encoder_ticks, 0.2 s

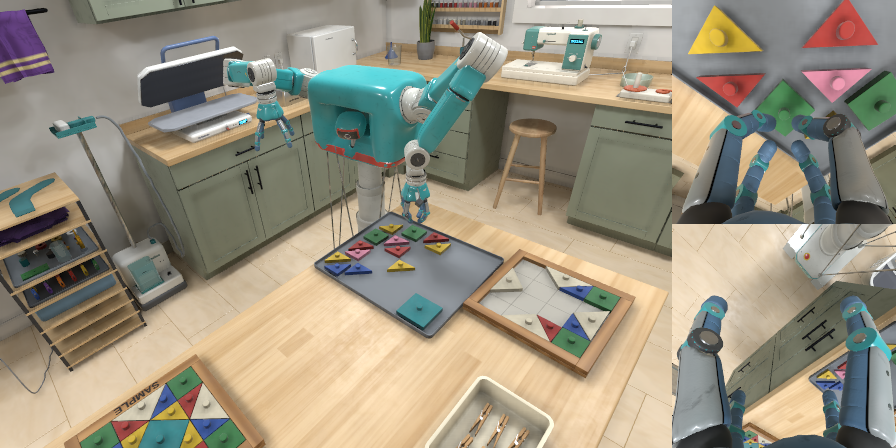R joints 106 35 -69 89 109 -98 -11, 417 -40 297, 0 0 -100, 0 100 0, 126, tips 0 -73 123, 72 0 123, 0 72 123, -72 0 123. L joints -35 138 3 137 -84 32 46, 256 397 72, 1 -1 -100, 100 -7 1, 26, tips 0 19 123, 19 0 123, 0 -20 123, -20 0 123. Torso joints 515. Base. Camera 1126 976 766, -56 -61 -56, -69 72 -10
3249,2444,1258,3062,3290,935,1921,126,0,-73,123,72,0,123,0,72,123,-72,0,123,1652,3620,2080,3610,1090,2418,2573,26,0,19,123,19,0,123,0,-20,123,-20,0,123,515,0,0,2048

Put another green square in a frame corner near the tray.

3249,2443,1258,3061,3289,935,1921,126,0,-73,123,72,0,123,0,72,123,-72,0,123,1630,3617,2092,3604,1074,2414,2583,26,0,20,123,20,0,123,0,-20,123,-20,0,122,515,0,0,2048
